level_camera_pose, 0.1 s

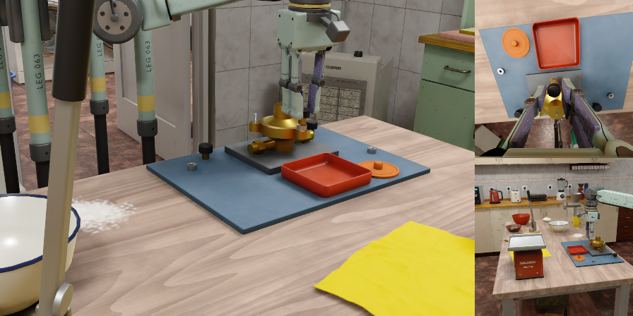R 111 258 913, 0 100 0, -87 0 -50, 28. Camera 371, 1 36 93, 100 -2 0
R528565478500600500413500450028

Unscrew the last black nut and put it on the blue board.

R528565478500600500401500488028
